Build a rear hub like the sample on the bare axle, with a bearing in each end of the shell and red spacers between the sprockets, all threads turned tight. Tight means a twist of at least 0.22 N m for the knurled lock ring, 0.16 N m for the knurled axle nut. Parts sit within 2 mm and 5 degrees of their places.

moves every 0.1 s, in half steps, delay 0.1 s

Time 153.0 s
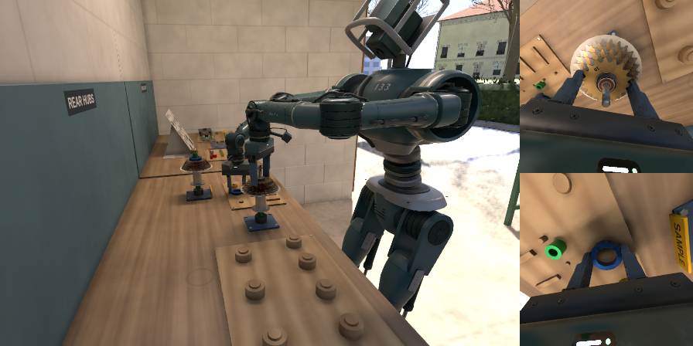C518 R474616542500600500400500501045e520530592 L498581478500600501454500411073e543524416

R502418490500494502500 L503484497
R509400480500488500500 L510468492
R517400457500476500500 L532466477
R524408436500464500500e488460481 L553474462500502500500
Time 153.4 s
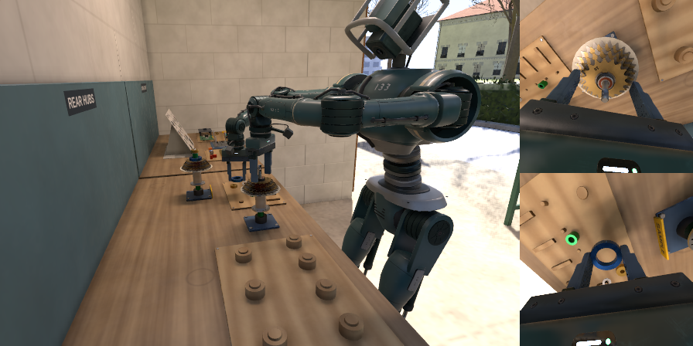C518 R475599539499600500400499495045e522525594 L500576477499600501454500411081e543522415

R529414427500458500500e483460469 L558484459503518505500
R529414425500456500500e484456465 L550488463507536512471
R529416427500456498500 L546496466508550518500
R527414424500456500500 L543496467509558523500
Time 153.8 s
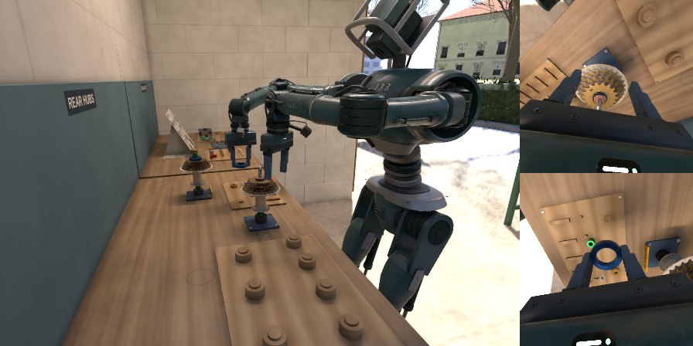C518 R481581524499600500406499465045e519516589 L511573469494600504440500420073e550521402

R529418425500456500500 L540504471508564527500
R530422421500456500500 L537508474507570531500
R531432415500452500500 L534512478503574538500e570512433
R535446408500446500500 L530516479500578543500
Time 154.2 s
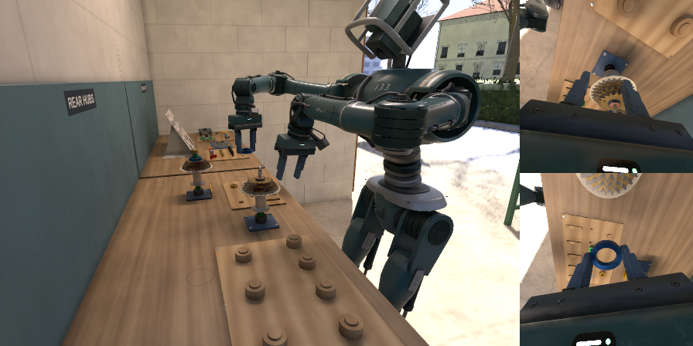C518 R487564507499600500422499437045e516509579 L519574463477596516411486457052e562524387

R539466401500442500500 L528520480494582548500
R538482398500442500500e489488413 L525524483489582553500
R533494407500446500500e493492420 L517526488484580558500
R528502422500456500500 L510530494480578563500
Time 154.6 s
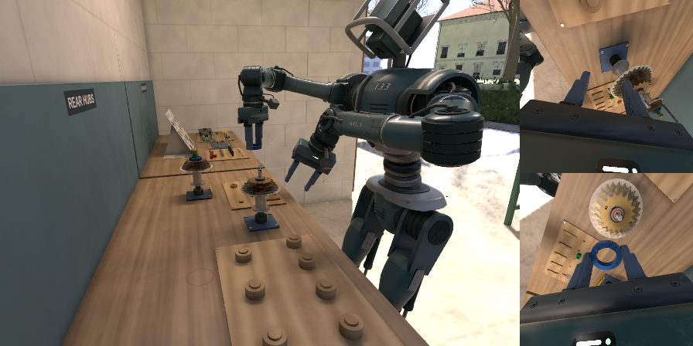C518 R495557487500600500455500411045e513505562 L524578459457585531413452513052e578528375

R519526449498470500500 L504530499475574568500
R509550473498484500500 L500530500470570571500
R502568492 L490528506466564572500
R500574498 L483524512465558574500
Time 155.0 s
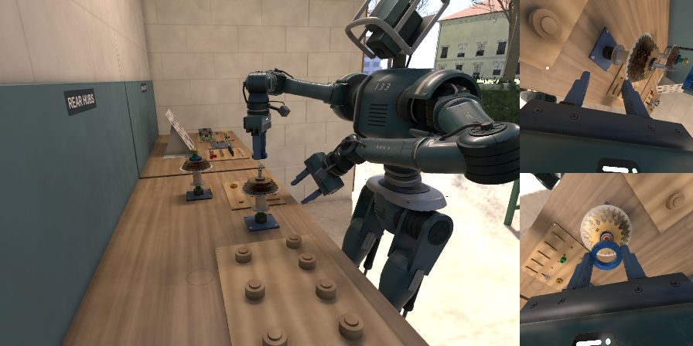C518 R498564477500600500473500404045e512507552 L525585458439566544465428560052e593533369

R500564500e496526499 L480522516463550573500
R500546500 L478522515461544573500
R500522500 L477520517462536571500
L478520515463530567500
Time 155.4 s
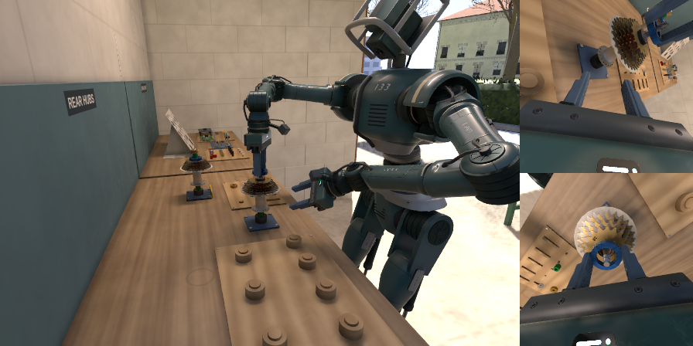C518 R499576477500600499473499404045e511513552 L521590461427544552525446580052e597542370

L480516514466524562500
L483512510467520558500e510546517
L487510509471514550500
L489508510475510541500
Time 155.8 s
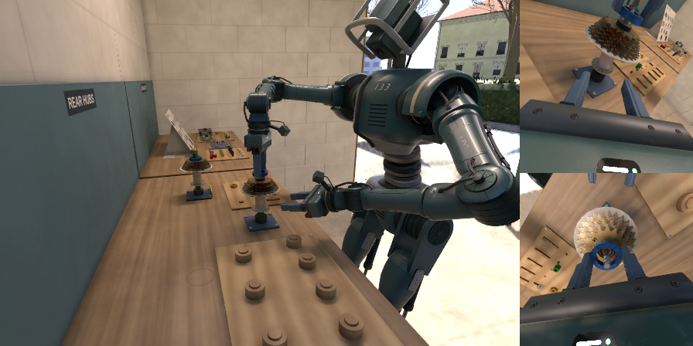C518 R499576477500600499473499404045e511514552 L517593464421524557554484582052e599553373

L494504507485506525500
L498500501
hold
hold
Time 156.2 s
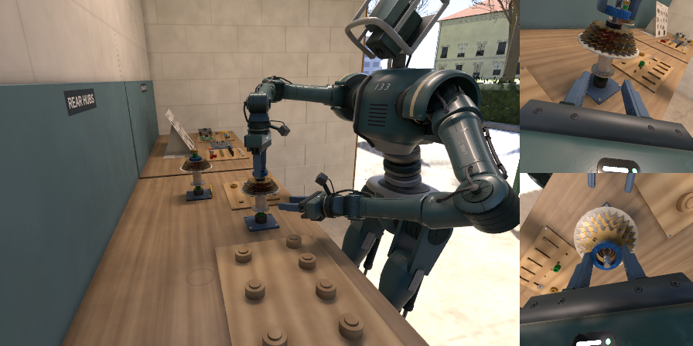C518 R499576477500600499473499404045e511514552 L516594465420517558559500581052e600558375

R500506500 L485502509
R500514500 L471506517502500500500
R498516500500500498500 L453510530
R498514500 L443512537501500502500
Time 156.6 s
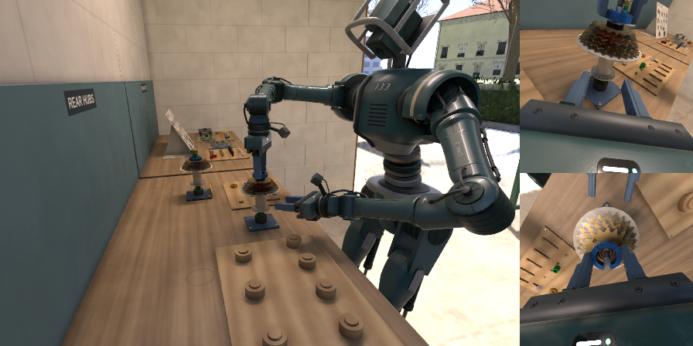C518 R499578477500600499473500404045e511515552 L512595467420517558558500581052e598560377

R500510500 L445512538
R500508500 L453510532
L460510529
L462510528
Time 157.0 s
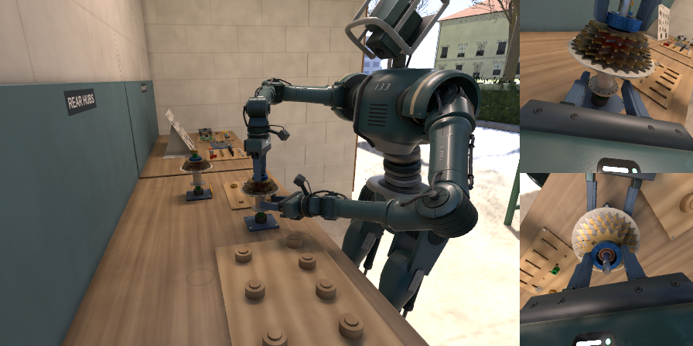C518 R499579477501600500473500404045e510516551 L501597475420516558559500581052e588565384

L468508523
L478504515
L488502507
hold
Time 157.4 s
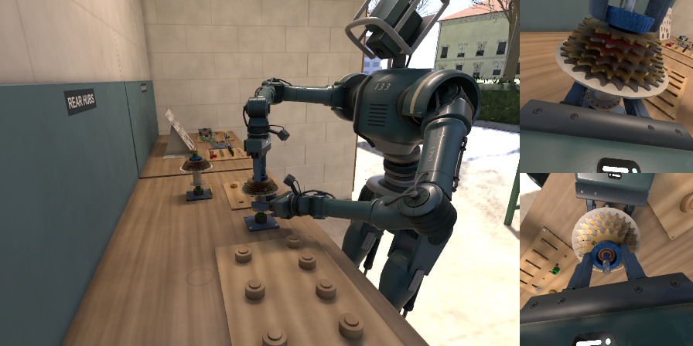C518 R499579477501600500473500404045e510516551 L495598479420516558558500581052e582567389

hold
L500500500500500500460
L500500500500500500460
L500500500500500500460
L500500500500500500460
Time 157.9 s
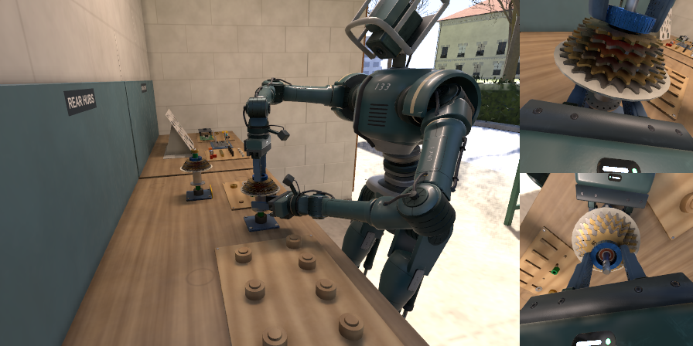C518 R499579477501600500473500404045e510516551 L495598479420516558558500581047e581567389

L500500500500500500466
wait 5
L498502500
hold
hold
R500504500500548500500
R500504500500596500500e500494498
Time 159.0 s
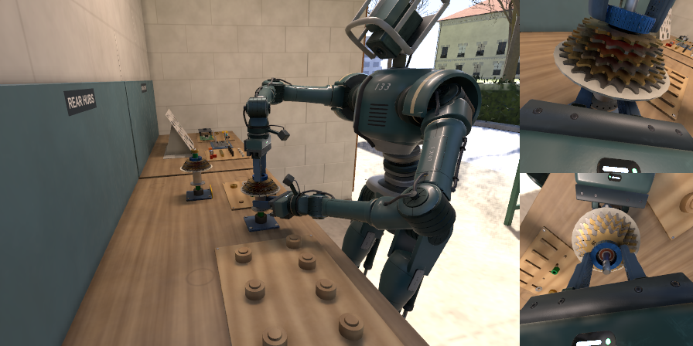C518 R499579477501600500473500404045e510516551 L495598479420516558559500581033e581567389

R500504500500618498500
R500504500500618498500e501492502
R500504500500620498500
R500504500500620498500e501492502
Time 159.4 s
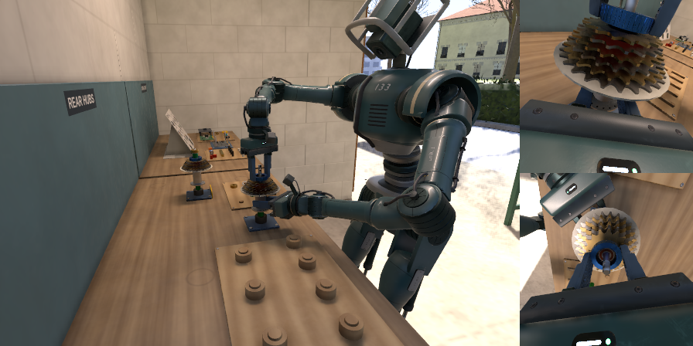C518 R498579477500600500414500448045e511514551 L495598479420516558559500581033e581567389

R500502500500620498500
R500502500499620498500e501490502
R500502500499620498500
R500502500499618496500e502488500
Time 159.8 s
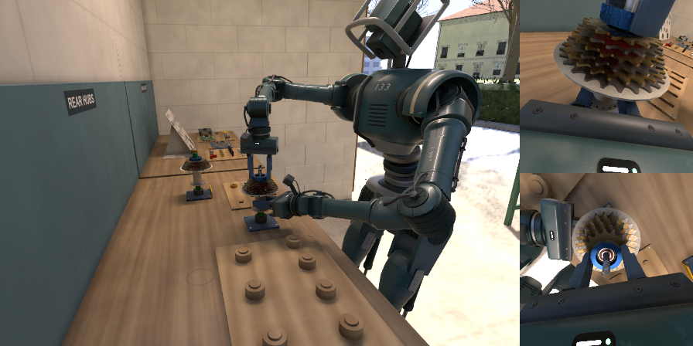C518 R498579477499600500405499532045e511513551 L495598479420516558559500581033e581567389

R500502500499618496500
R500502500499618498500
R500502500499618498500e502490500
R500502498497620497500
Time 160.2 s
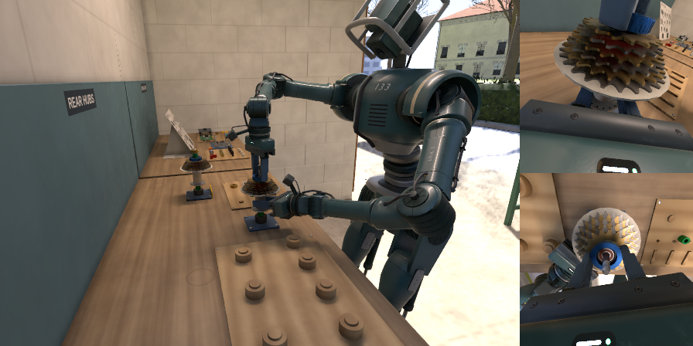C518 R498579477499600501461499592045e511510550 L495598479420516558559500581033e581567389

R500502498497620497500
R500502498497618497500e502490500
R500502498497618497500
R500502498498618500500
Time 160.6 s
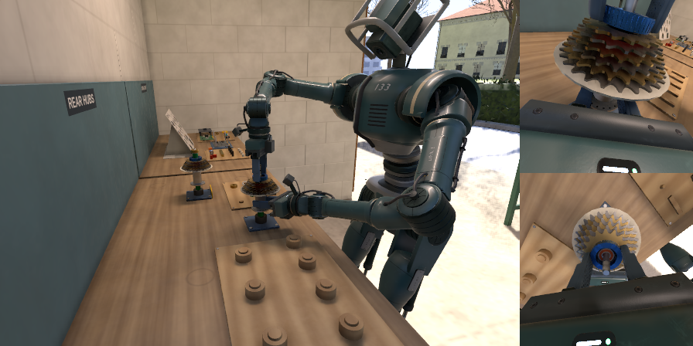C518 R498579478500600501545499589045e512508549 L495598479420516558559500581033e581567389

R500502498498620500500e502486499
R500502498498612500500
R500502498498570500500
R500502498498528500500
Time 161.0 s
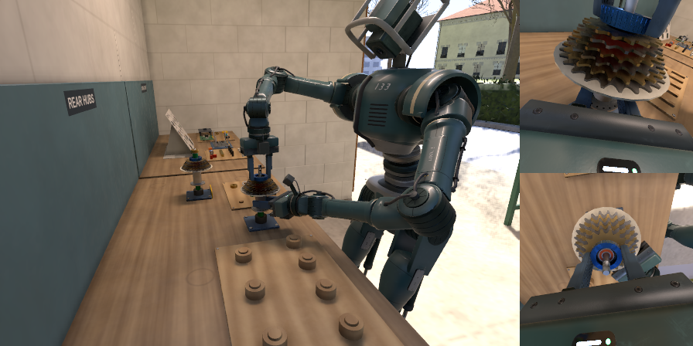C518 R498580478500600500597500526045e512505549 L495598479420515558559500581033e581567389

hold
hold
R500500500500500500500
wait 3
R500500500498448500511
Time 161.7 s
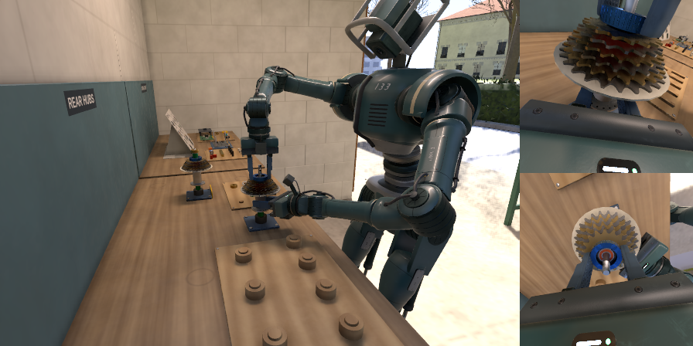C518 R498580478500600500599500513045e512505549 L495598479420515558559500581033e581567389

R500502498498398500500
R500502500498378501500e497514505
R498500500500378502500
R498500500500378502500
